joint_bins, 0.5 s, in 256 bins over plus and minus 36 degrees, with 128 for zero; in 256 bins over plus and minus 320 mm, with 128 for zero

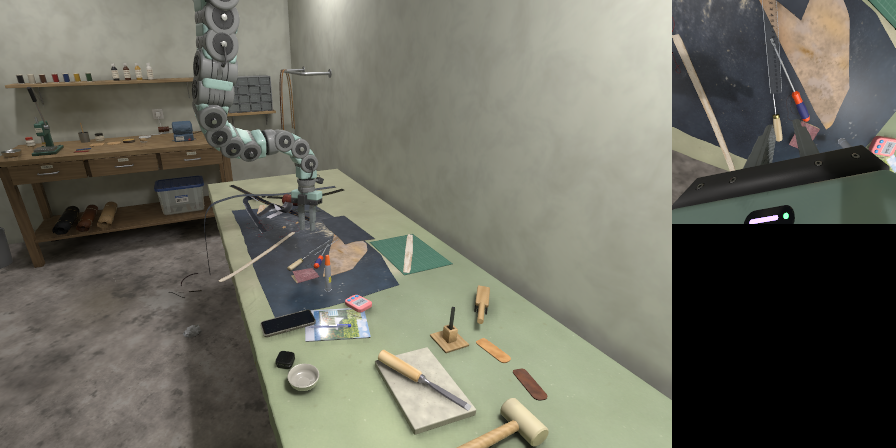R joints -11 -4 -12 26 -28 -32 -40, 361 80 149, -6 -10 -99, 71 -70 3, 32. Torso joints 590. Base. Camera -31 -1255 775, 33 85 -41, 93 -36 -1

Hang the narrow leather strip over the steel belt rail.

100 118 105 126 88 136 164 73 128 128 128 128
